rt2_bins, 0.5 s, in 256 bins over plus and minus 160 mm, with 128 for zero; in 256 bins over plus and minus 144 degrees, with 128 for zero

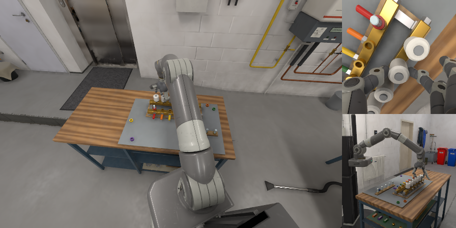R 752 -113 123, 3 0 -100, 100 3 3, 36, tips 0 -32 175, 30 95 176, 0 28 178, -30 102 174. Base. Head -22 51. Camera 11 128 861, 58 -24 -77, -38 -92 0

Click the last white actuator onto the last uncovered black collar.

0 128 128 127 128 128 128 180 128 112 131 128 128 128 128 150 134 128 124 130 128 128 128 128 128
